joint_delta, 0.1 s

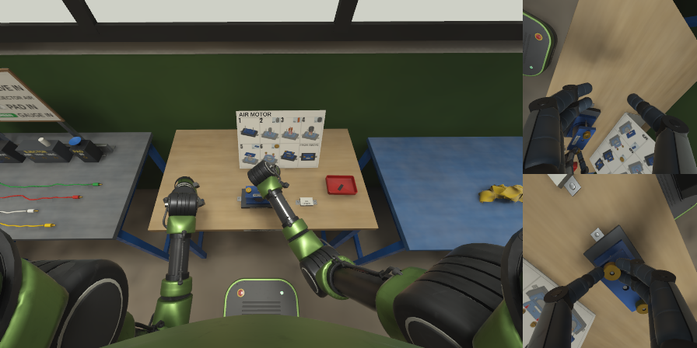R joints -29 11 88 -35 -78 -118, 534 -37 103, 0 1 -100, -85 53 0, 17, tips 0 -16 144, 12 17 146, -12 18 147. L joints 1 -18 125 -20 -53 -149, 468 261 182, 30 3 -95, 86 42 29, 49, tips 0 34 146, 12 -33 146, -12 -33 147. Torso joints 816. Base. Head 0 58. Camera 101 0 927, 53 0 -85, 0 -100 0

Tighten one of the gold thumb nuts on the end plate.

R499501499498499503504t500498500i500503500m500503500 L500500500500500500501t500500500i500500500m500500500 B500500500
